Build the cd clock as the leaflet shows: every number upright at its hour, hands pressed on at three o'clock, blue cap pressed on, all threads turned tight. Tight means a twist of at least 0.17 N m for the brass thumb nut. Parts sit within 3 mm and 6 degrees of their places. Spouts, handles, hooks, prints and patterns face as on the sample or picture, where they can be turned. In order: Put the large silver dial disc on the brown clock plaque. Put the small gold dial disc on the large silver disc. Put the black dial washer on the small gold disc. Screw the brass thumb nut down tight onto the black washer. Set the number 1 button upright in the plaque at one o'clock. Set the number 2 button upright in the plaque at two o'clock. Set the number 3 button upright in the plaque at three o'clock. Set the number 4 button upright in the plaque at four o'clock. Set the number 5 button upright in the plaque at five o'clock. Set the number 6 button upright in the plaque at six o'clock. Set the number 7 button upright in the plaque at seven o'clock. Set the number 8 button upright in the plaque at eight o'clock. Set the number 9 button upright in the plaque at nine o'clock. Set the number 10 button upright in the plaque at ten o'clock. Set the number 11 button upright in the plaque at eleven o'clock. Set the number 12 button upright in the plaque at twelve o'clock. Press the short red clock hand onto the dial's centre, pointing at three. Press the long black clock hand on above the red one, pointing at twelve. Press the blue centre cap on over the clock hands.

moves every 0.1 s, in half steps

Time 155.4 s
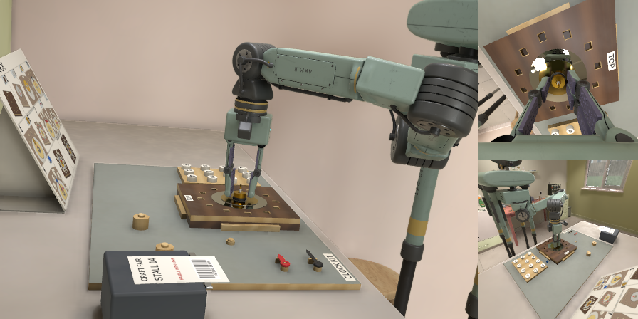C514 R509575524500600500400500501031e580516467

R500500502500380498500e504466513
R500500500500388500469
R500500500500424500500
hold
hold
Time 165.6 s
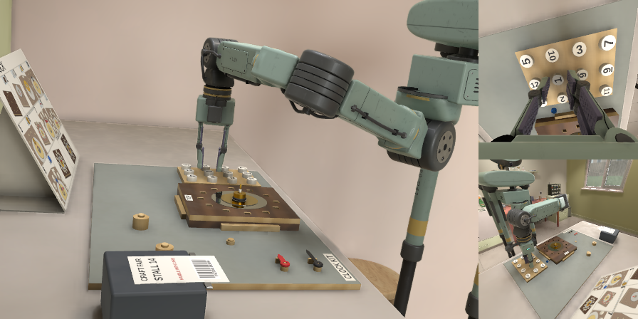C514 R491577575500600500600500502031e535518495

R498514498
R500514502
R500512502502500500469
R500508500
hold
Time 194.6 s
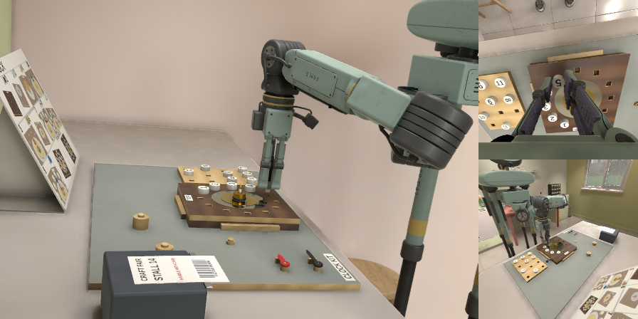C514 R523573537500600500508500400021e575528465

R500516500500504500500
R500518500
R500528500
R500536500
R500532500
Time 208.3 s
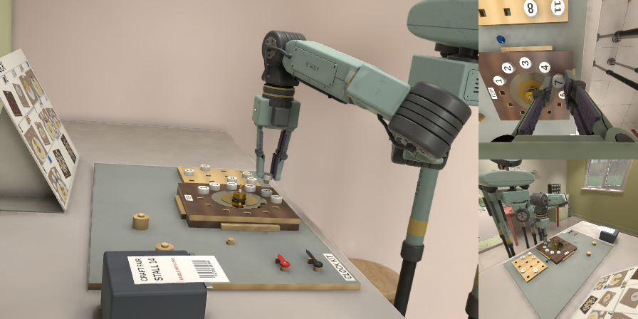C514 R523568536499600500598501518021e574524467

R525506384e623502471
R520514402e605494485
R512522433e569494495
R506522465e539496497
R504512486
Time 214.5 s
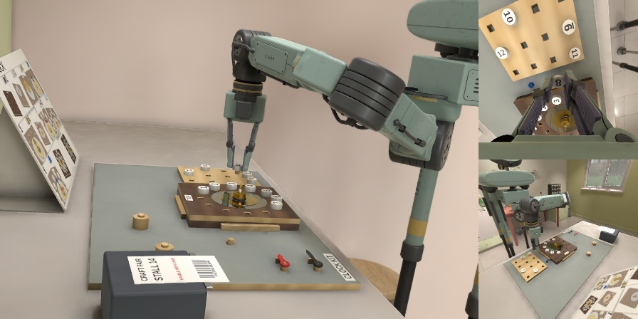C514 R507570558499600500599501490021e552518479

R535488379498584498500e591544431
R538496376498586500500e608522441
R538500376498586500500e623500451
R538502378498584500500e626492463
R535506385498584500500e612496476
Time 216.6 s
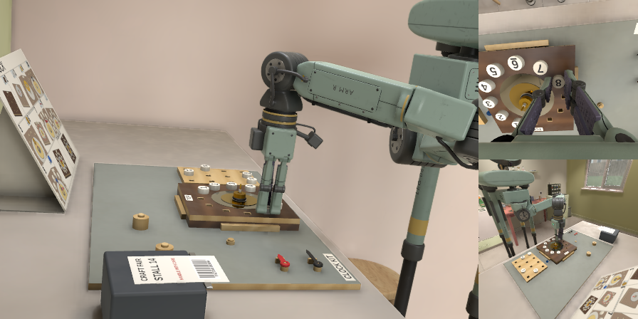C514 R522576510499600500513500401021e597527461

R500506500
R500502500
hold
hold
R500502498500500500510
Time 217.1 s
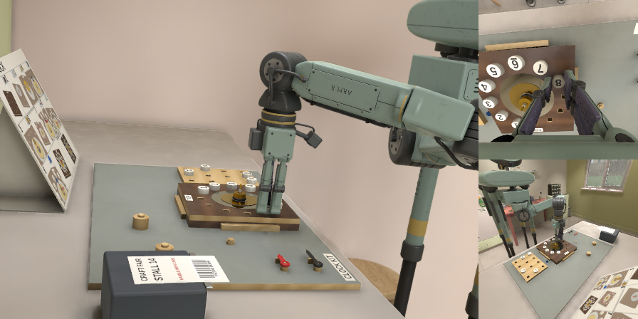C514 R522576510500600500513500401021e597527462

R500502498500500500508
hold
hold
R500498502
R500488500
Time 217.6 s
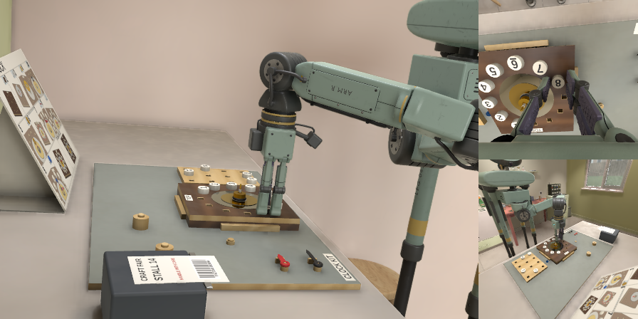C514 R522576510500600500513500401029e597527462

R500474504
R497462522
R494460546
R492470580
R491484608e427458523
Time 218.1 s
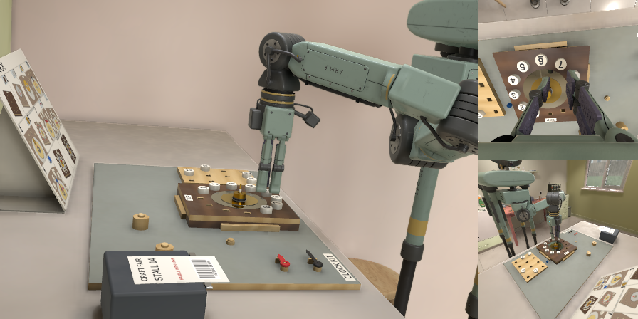C514 R520568521500600500514500401029e591521464

R489494624e413454531
R488498626
R488500627e386488542
R488502631e377500549
R488504627e380504559
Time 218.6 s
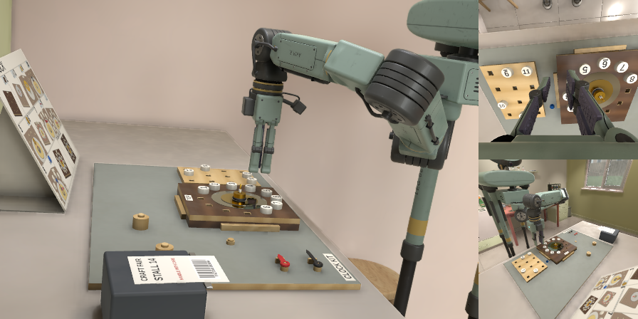C514 R518568550500600499513499401029e565514474

R488506627e378514569
R488516615
R489528603
R493534570
R497536538
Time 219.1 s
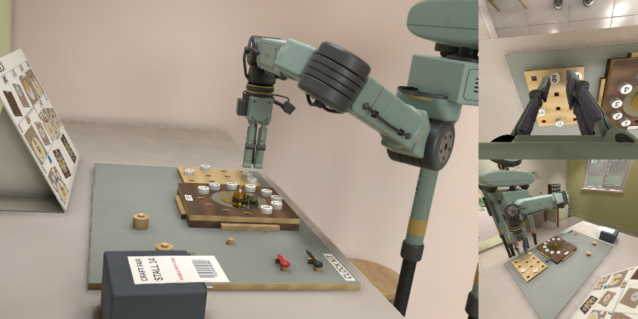C514 R515573578500600499513499401029e541514491

R499524512
hold
R500502500
R500500500
R498502500
R494504499
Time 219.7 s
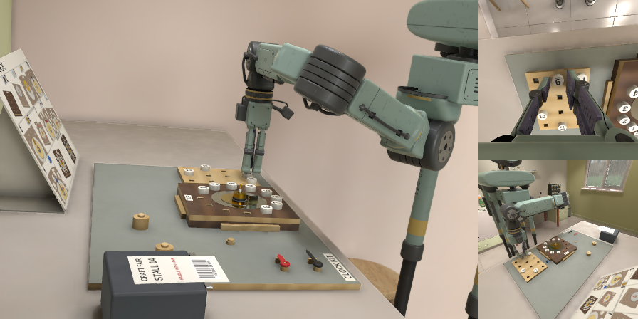C514 R515576580500600500513500401029e539515492

R492508501
R494512501
R496514501
R498514500
R500512500500500500471
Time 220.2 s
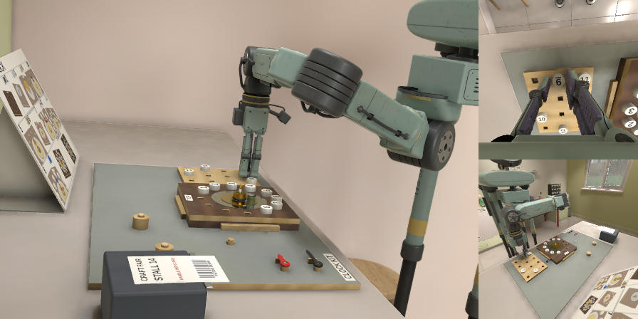C514 R514579580500600500513500401029e538517493

hold
hold
hold
hold
hold
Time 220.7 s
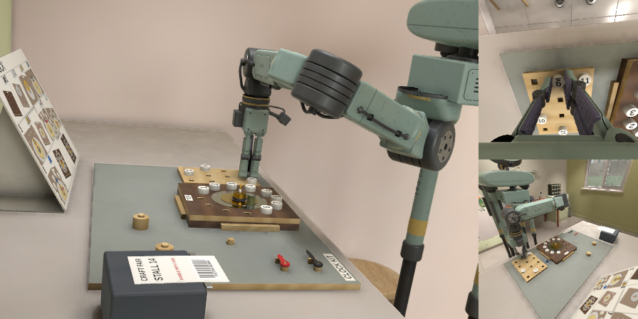C514 R514580580500600500513500401021e538517493

R500498500
R500486500
R500470496
R501454480
R500446456
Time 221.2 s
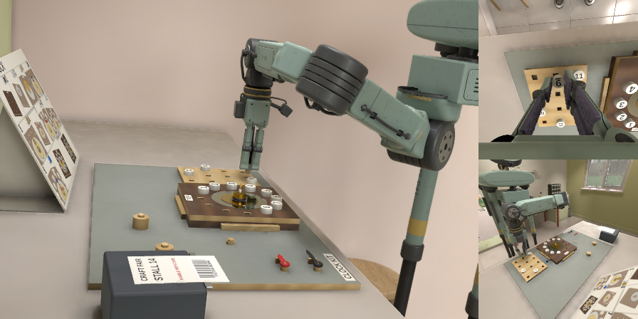C514 R514573577500600500513500401021e540515492

R498450419
R498464387
R499482367
R497494363e598530428
R497500363e597532438
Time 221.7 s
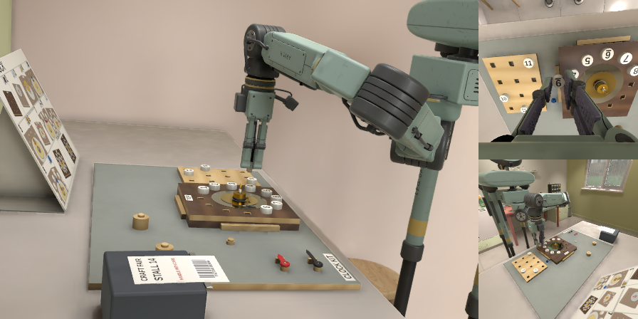C514 R513566551500600501514501401021e560520474

R497500363e597526448
R499502361e606500461
R499502363e598498472
R498506371e579512478
R498514387
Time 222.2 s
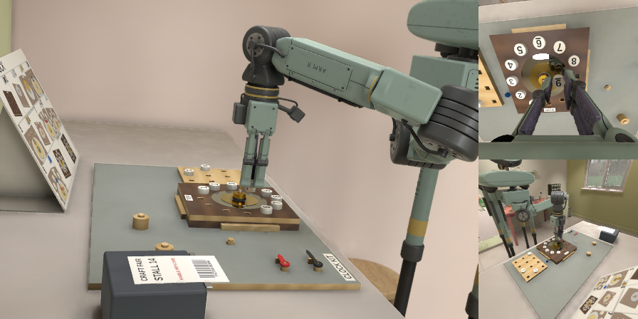C514 R513567514500600501514501401021e585524464

R498528421
R499536458
R498528486
hold
hold
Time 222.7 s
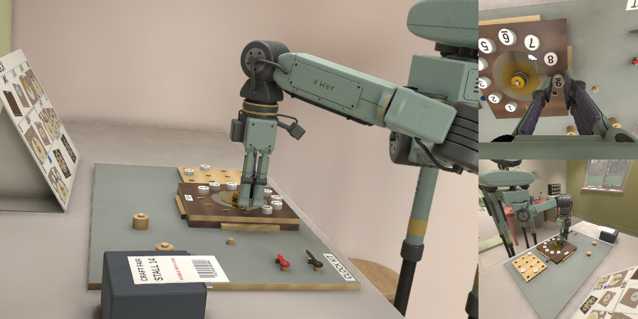C514 R513572505500600500514500401021e590529462

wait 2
R500504500500498500500
R500510500
R500516500500498500500
R500520500
R500530500
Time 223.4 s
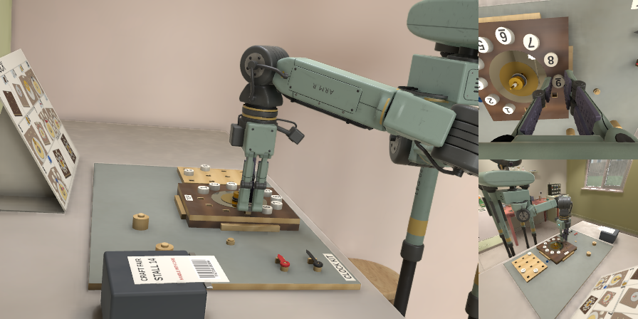C514 R513575505500600500515500401021e590530462

R500536500
R500532500
hold
R500518500
R500506500
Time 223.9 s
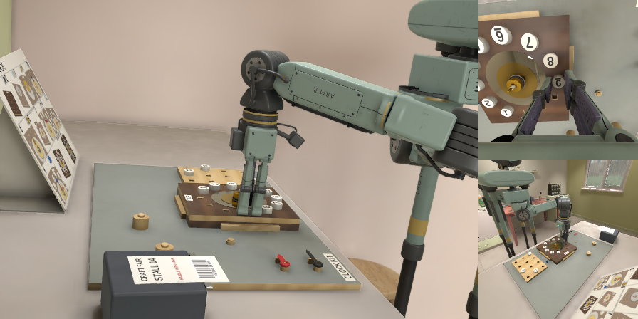C514 R513577505499600500515500401021e590531461

R500502500
hold
hold
R500502500500500500510
R500502500500500500508
hold
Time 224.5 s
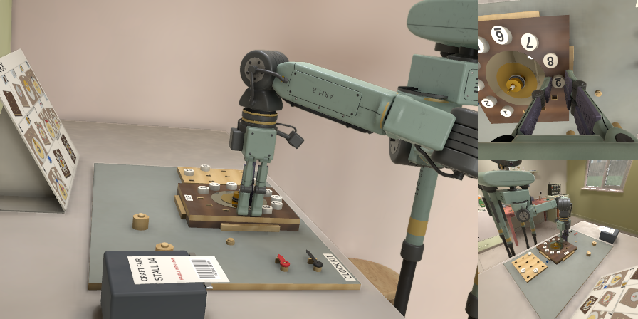C514 R513577505500600500515500401025e590531461

hold
R500490500
R500472500
R496456514
R489452539500502500500
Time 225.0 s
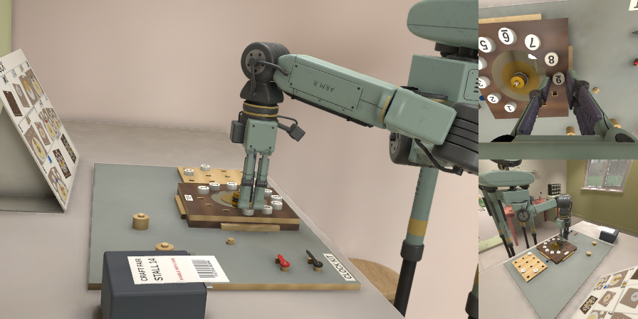C514 R512572506500600500515500401029e590528462

R479460570500504500500
R469478599500506498500
R465492615500508498500
R464500626500508500500e402470542
R466500625500506502500
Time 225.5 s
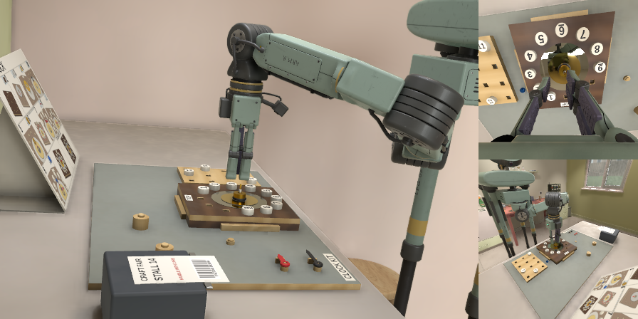C514 R506566527501600500510500401029e570520469

R466500625502506500500
R465500621502506500500
R464502625502508500500
R464504623
R464506625502506500500
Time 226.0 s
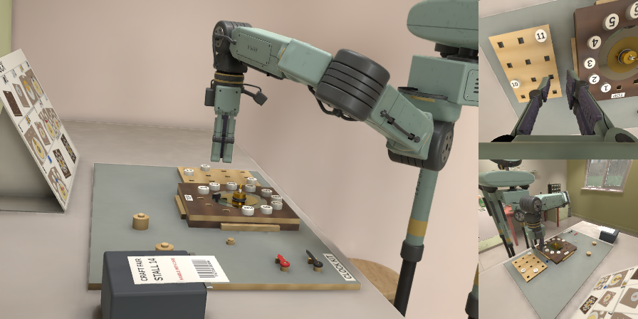C514 R497567562501600500504500400029e545516487

R465516617500508502500
R471528605500508502500
R478538582502506502500e452508559
R486542547502504502500
R494534519502504500500
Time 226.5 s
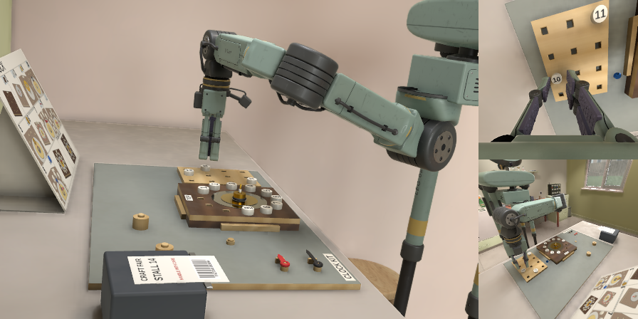C514 R490574586500600499498499400029e529516505

R498518504
R498504500
hold
hold
R494504497
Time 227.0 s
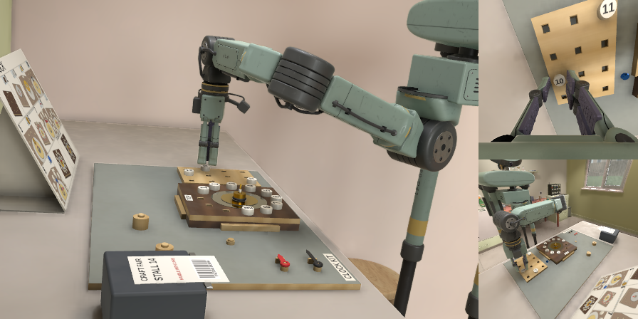C514 R490576586500600500497500400029e529518505

R492508497
R494514497
R498514500
R498514500
R500512500500500502471
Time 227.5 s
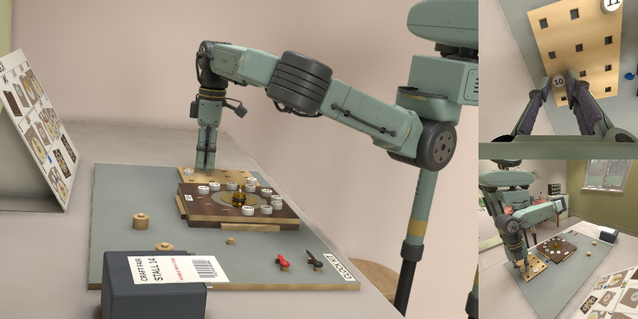C514 R489579586500600500497500400029e528519505

hold
R500502500
hold
hold
hold
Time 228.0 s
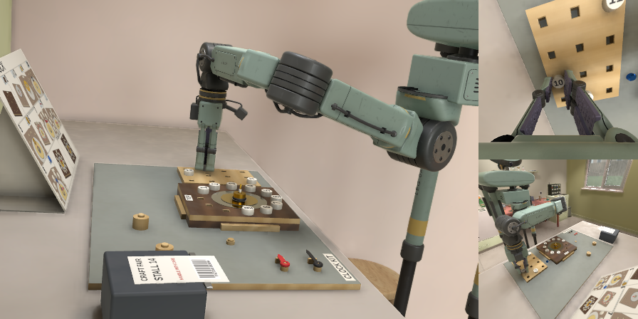C514 R489580586500600500497500400021e528520505

R500498500
R500486500
R500470498500494500500
R502456486500470500500
R506452470500442498500
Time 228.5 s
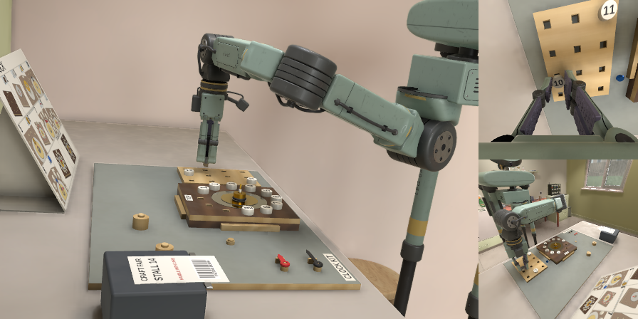C514 R489573584500600500511500401021e529517504

R509454441500414498500e536486458
R515464415500398498500e550490440
R519480398500390500500e562500427
R520488390498386500500e568502426
R520496390500388498500
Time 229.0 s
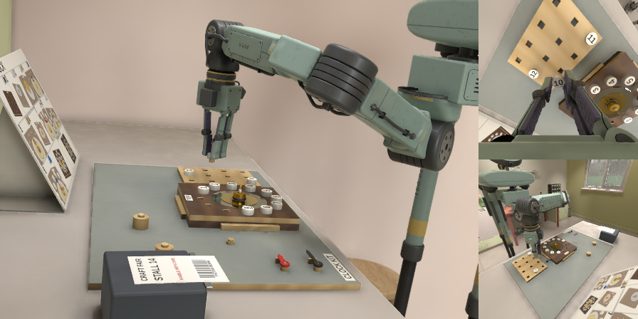C514 R493567564499600500580501440021e543514489

R520498390500388498500e580490440
R520500388498386498500e578504441
R520500388498386498500e579504447
R518500387500386500500
R520500388498388500500e584496460
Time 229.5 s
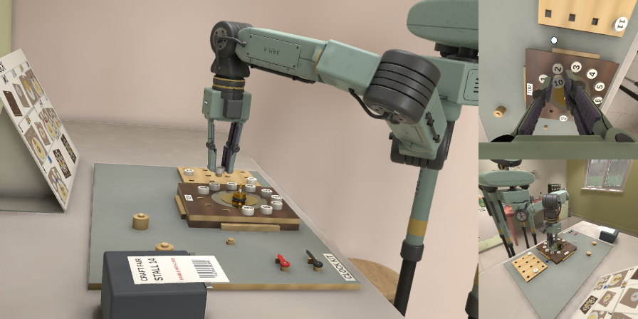C514 R498566533500600501590500543021e564514474

R520500390498388500500e575510465
R520502392500386498500
R519508400500388498500
R515514413498394500500e553508482
R509526445498426500500e526526483
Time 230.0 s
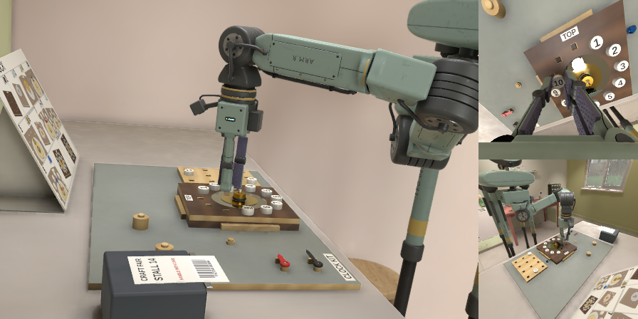C514 R502568508500600500516500599021e582514468

R503534472500460500500e512526487
R501524492500484500500
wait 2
R500500500
R500502500
R500506500
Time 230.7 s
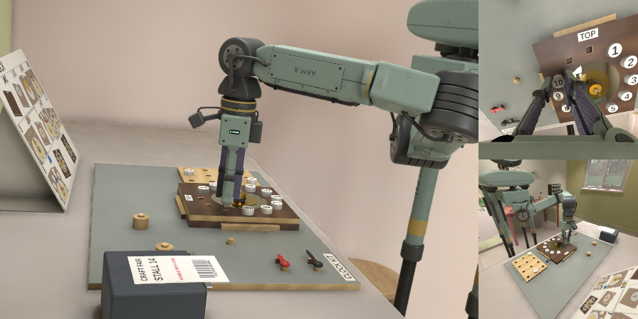C514 R503572506500600500505500600021e584518466

R500510500500502500500
R500516500
R502520500
R502528500
R500536500
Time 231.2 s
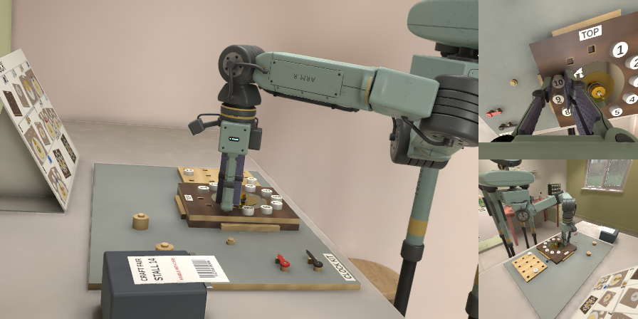C514 R503575506500600500506500600021e584519465

R500534500
hold
R500518500
R500506500
R500502500
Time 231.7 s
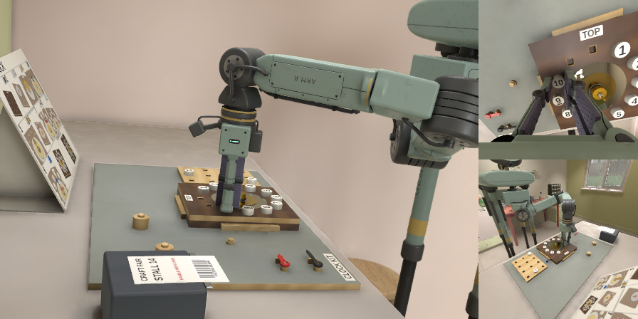C514 R503577506499600500506500600021e584520465

R500502500500500498500
hold
hold
R500502500500500500510
R500502500500500500508
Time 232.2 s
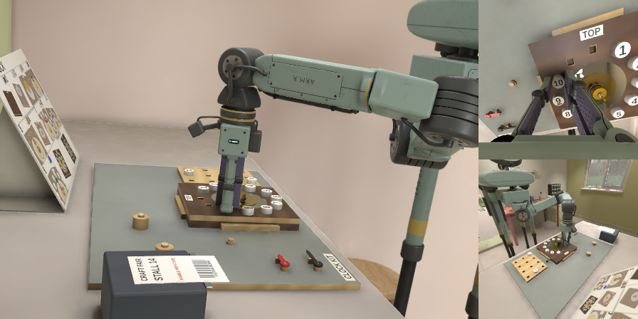C514 R503577506500600500506500600025e584519465

hold
hold
R500490500
R500472500
R502456516
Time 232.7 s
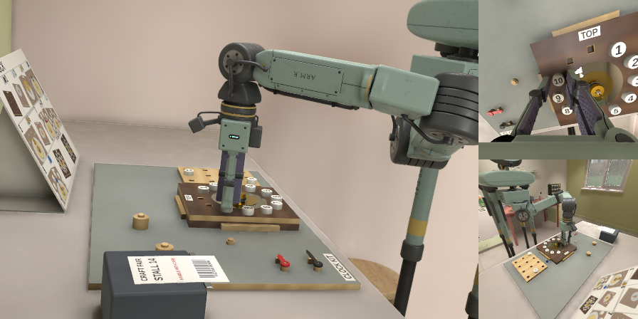C514 R503573506500600500506500600029e584518466

R509450543500502500500
R518462581
R524478610500504500500
R528492629500506500500e442504515
R530498633500506498500e429508519
